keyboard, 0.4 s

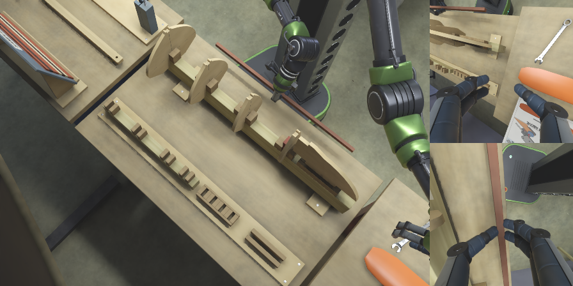R 227 1311 655, 8 99 8, 67 -11 74, 6, tips 0 -13 144, 12 10 146, -12 10 146. L 490 1101 132, -31 91 29, 76 42 -50, 42, tips 0 31 145, 12 -29 146, -12 -29 146. Base. Camera 1424, -1 94 34, 100 1 0

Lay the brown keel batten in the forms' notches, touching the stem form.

R> a48 r90 x6 L> x1
